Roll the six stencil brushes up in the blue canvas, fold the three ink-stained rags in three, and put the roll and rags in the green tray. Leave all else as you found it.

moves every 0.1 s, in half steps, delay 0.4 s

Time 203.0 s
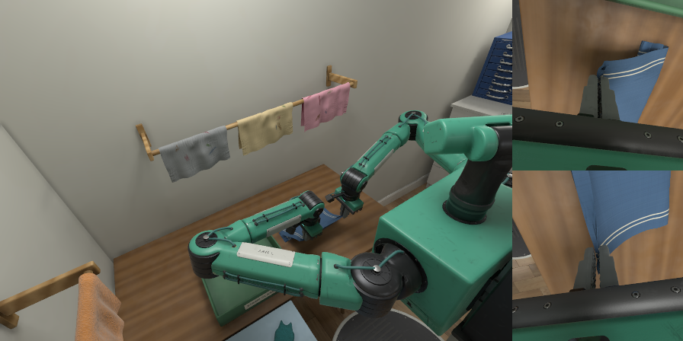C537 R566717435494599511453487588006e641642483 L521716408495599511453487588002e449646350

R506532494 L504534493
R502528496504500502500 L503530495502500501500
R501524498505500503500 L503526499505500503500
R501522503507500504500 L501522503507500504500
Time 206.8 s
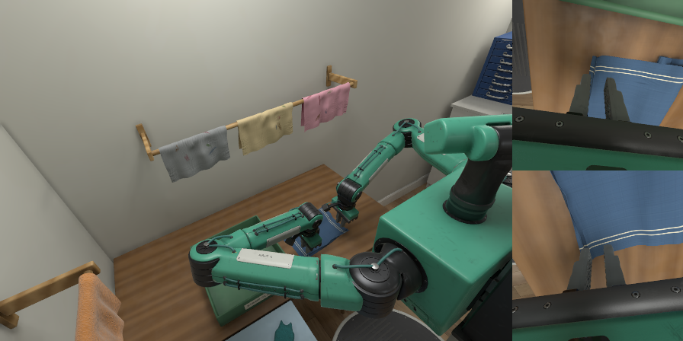C537 R561728437495600508454490588017e638649482 L518722403497600506454493588018e448647343

R454498509497500501500 L440478463
R453498506 L442480464
R452500508 L448482470
R452500508 L462486477
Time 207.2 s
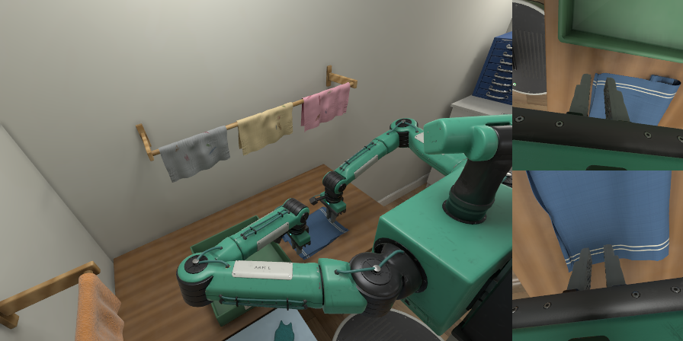C537 R553727442500600501454499589014e634648481 L509715397500600501453499588018e446644330

R453500506 L476490485
R454500505 L490494492499500502500
R456502506
R466504504
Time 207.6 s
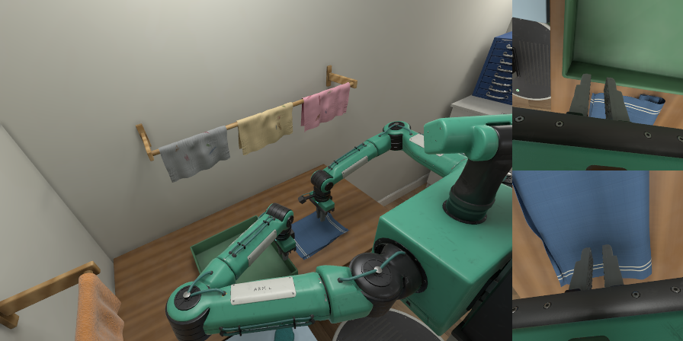C537 R542727444500600499454500589014e626650479 L496711389500600501453499588018e447644311

R477506504
R490510501
R498512499
R503510499
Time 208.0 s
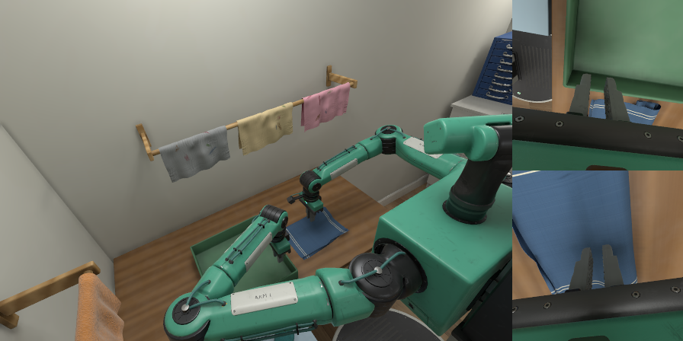C537 R531727445500600499454500589014e617652476 L493710387500600500453500589018e447644307

R503504499
R503500499
hold
hold
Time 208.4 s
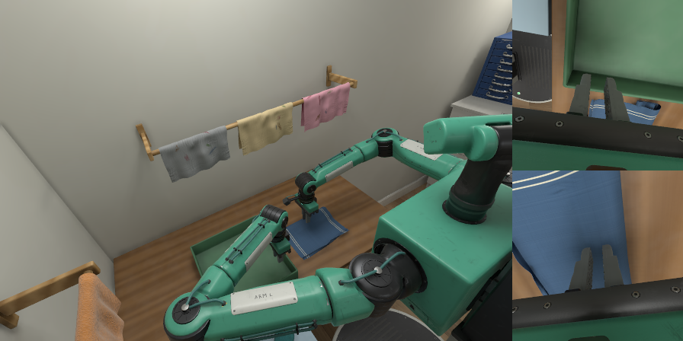C537 R528730446500600500454500589014e614653475 L493710387500600500453500588018e447644307

R503500499
hold
R503500499
R503502499
R503504499
R503504499
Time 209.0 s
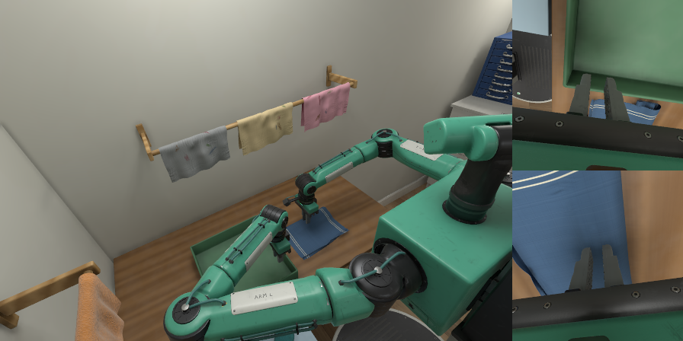C537 R528731446500600500454500589014e614654475 L493710387500600500453500588018e447644307

R501504498
R500504500e495498497
R502504501
R503504499
